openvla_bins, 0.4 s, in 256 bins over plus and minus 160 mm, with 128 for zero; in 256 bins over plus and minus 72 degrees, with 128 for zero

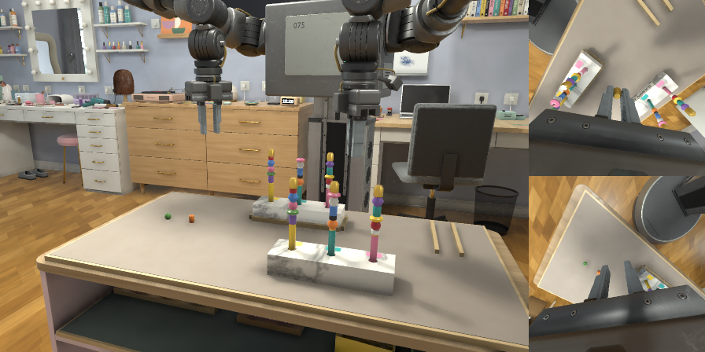R -140 -122 1018, 0 96 27, 85 -14 51, 26. L 182 -52 793, 0 97 24, 14 24 -96, 14. Base. Camera 355, 0 -97 -25

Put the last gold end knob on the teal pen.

128 128 128 128 128 128 61 70 113 192 127 114 124 25 128 128 128
